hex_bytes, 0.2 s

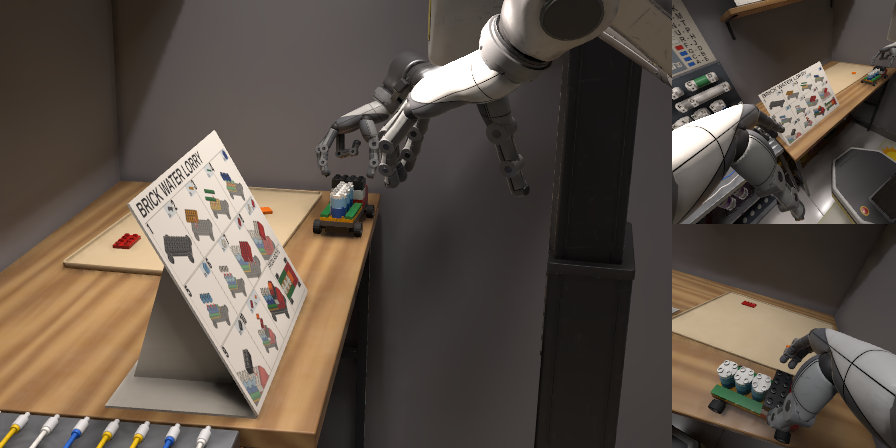R 33 472 1879, -7 93 -35, -98 1 22, 73, tips 11 6 134, 26 95 135, 7 95 135, -11 44 70. L 128 233 929, 15 94 30, 90 0 -44, 104, tips 9 10 133, 25 -112 135, 6 -113 135, -11 -113 131. Base. Camera 578, 1 30 95, 100 -2 0

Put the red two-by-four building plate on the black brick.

8547FE72A8008008004C48008008008008008008008008008007FD80D800800800800800800000800800800800800800800800800800800800800800800
